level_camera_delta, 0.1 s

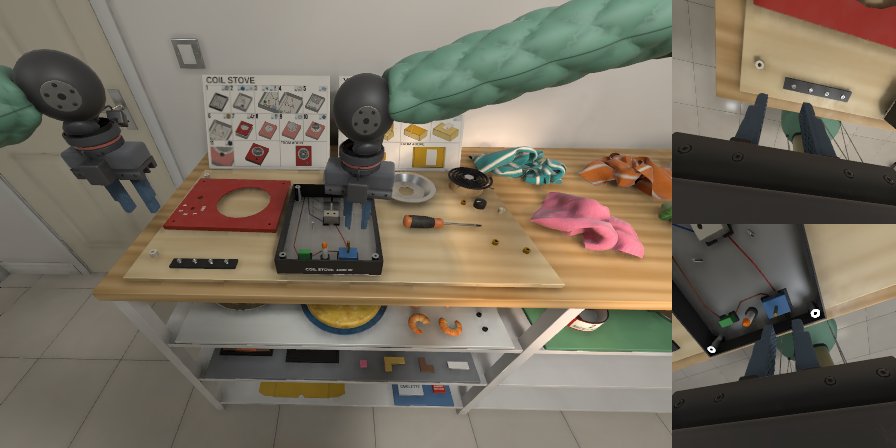R 40 333 390, 0 100 3, 99 0 -16, 20. L -371 309 407, 0 100 5, 100 0 -2, 37. Base. Camera 476, 0 66 75, 100 0 0

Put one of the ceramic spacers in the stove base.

R557476498503497499500 L468541507496499500500 B500500500
